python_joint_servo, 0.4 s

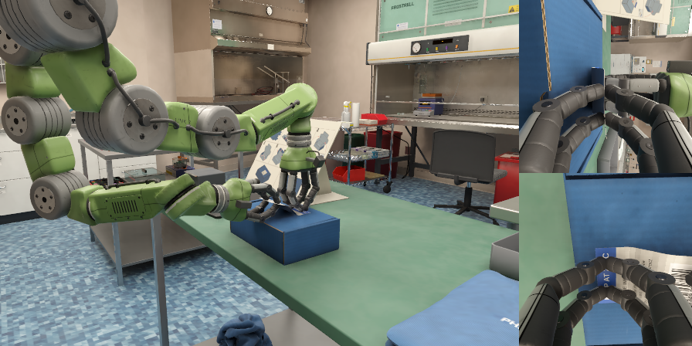R joints -18 28 38 38 132 131 -29, 605 -25 91, 0 0 -100, -100 1 0, 0, tips 19 -5 145, 18 7 146, -18 7 145, -18 -5 145. L joints -53 -7 10 98 87 80 46, 518 -24 114, 96 17 -24, 24 -2 97, 0, tips 18 4 145, 18 -8 145, -18 -6 147, -18 5 146. Torso joints 751. Base. Camera 6 -784 383, 52 82 -21, 84 -54 -1
right.servo_j([-0.320, 0.488, 0.666, 0.659, 2.311, 2.278, -0.498])
right.gripper.move(0.000)
right.move_thumb(0.019, -0.005, 0.145)
right.move_index(0.018, 0.007, 0.146)
right.move_middle(-0.018, 0.007, 0.145)
right.move_ring(-0.018, -0.005, 0.145)
left.servo_j([-0.929, -0.120, 0.166, 1.707, 1.519, 1.391, 0.802])
left.gripper.move(0.000)
left.move_thumb(0.018, 0.004, 0.145)
left.move_index(0.018, -0.008, 0.145)
left.move_middle(-0.018, -0.006, 0.147)
left.move_ring(-0.018, 0.005, 0.146)
torso.move(0.751)
base.move(0.000, 0.000, 0.000)

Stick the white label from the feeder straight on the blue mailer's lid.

right.servo_j([-0.317, 0.491, 0.648, 0.657, 2.324, 2.261, -0.491])
right.move_thumb(0.019, 0.004, 0.142)
right.move_index(0.018, -0.007, 0.140)
right.move_middle(-0.018, -0.007, 0.140)
right.move_ring(-0.018, 0.008, 0.140)
left.servo_j([-0.930, -0.120, 0.167, 1.708, 1.516, 1.392, 0.801])
left.move_thumb(0.018, 0.003, 0.144)
left.move_index(0.018, -0.006, 0.144)
left.move_middle(-0.018, -0.002, 0.145)
left.move_ring(-0.018, 0.001, 0.145)
